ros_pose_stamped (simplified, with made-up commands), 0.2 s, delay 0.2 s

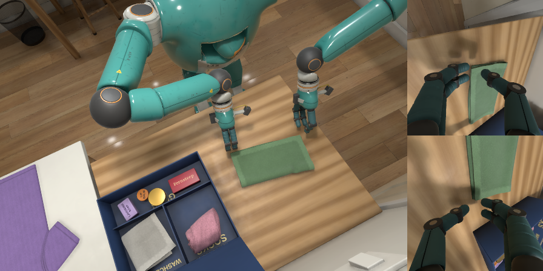R 441 -103 55, 47 -6 -88, 88 -10 47, 21, tips 0 -19 145, 12 18 146, -12 18 146. L 479 157 54, 48 -7 -88, 87 -11 48, 21, tips 0 19 145, 12 -18 146, -12 -19 146. Base. Camera 719 -216 852, -39 5 -92, 34 94 -9
right_pose: {position: {x: 0.4414, y: -0.1032, z: 0.0548}, orientation: {x: 0.725, y: 0.644, z: 0.160, w: 0.184}}
right_gripper: {position: 0.0206}
right_thumb: {thumb_x: 0.0000, thumb_y: -0.0193, thumb_z: 0.1451}
right_index: {index_x: 0.0115, index_y: 0.0185, index_z: 0.1461}
right_middle: {middle_x: -0.0115, middle_y: 0.0184, middle_z: 0.1462}
left_pose: {position: {x: 0.4793, y: 0.1565, z: 0.0544}, orientation: {x: 0.727, y: 0.640, z: 0.163, w: 0.190}}
left_gripper: {position: 0.0206}
left_thumb: {thumb_x: 0.0000, thumb_y: 0.0193, thumb_z: 0.1455}
left_index: {index_x: 0.0115, index_y: -0.0184, index_z: 0.1463}
left_middle: {middle_x: -0.0115, middle_y: -0.0185, middle_z: 0.1463}
base: {forward: 0.0000, left: 0.0000, turn_left: 0.000}

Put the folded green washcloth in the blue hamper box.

right_pose: {position: {x: 0.4419, y: -0.0986, z: 0.0754}, orientation: {x: 0.728, y: 0.649, z: 0.144, w: 0.168}}
right_thumb: {thumb_x: 0.0000, thumb_y: -0.0191, thumb_z: 0.1450}
right_index: {index_x: 0.0115, index_y: 0.0193, index_z: 0.1461}
right_middle: {middle_x: -0.0115, middle_y: 0.0193, middle_z: 0.1461}
left_pose: {position: {x: 0.4816, y: 0.1643, z: 0.0757}, orientation: {x: 0.731, y: 0.642, z: 0.152, w: 0.174}}
left_gripper: {position: 0.0207}
left_thumb: {thumb_x: 0.0000, thumb_y: 0.0201, thumb_z: 0.1457}
left_index: {index_x: 0.0115, index_y: -0.0188, index_z: 0.1465}
left_middle: {middle_x: -0.0115, middle_y: -0.0190, middle_z: 0.1464}
